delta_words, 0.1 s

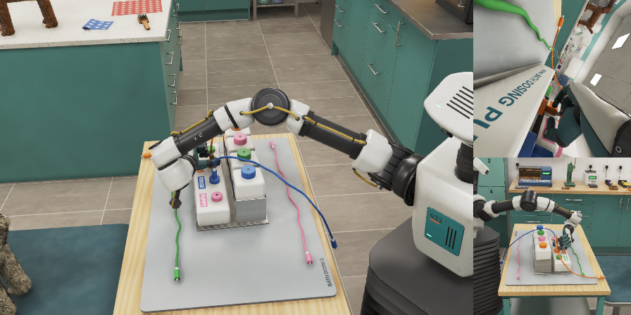R -87 790 1166, 80 27 54, -56 0 83, 11, tips 16 28 106, 18 64 107, 7 44 65, -10 42 58, -22 41 53. Base. Camera 1741, -2 57 82, 100 3 0

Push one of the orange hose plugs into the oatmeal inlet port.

R left 12 up 5 near 8 tipaway 0 open 2t501498500i499503500m500499506r500499505l501498505 B500500500
